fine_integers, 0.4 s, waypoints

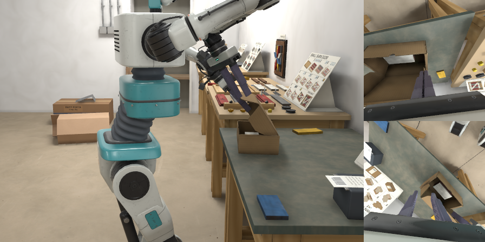R 364 -90 1006, 48 -18 -86, -22 92 -32, 44. L 474 95 911, 63 -24 -74, 32 95 -3, 2. Base. Camera -199 -1328 1225, 26 94 -23, 96 -26 0
36435,-9023,100585,-4097,26237,-3643,4397,47381,9521,91053,3816,23790,-1918,196,0,0,0

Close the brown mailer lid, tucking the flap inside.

38540,-6720,101786,-8080,26000,-4224,4945,47412,9543,90926,3819,23903,-1891,6,1,0,0
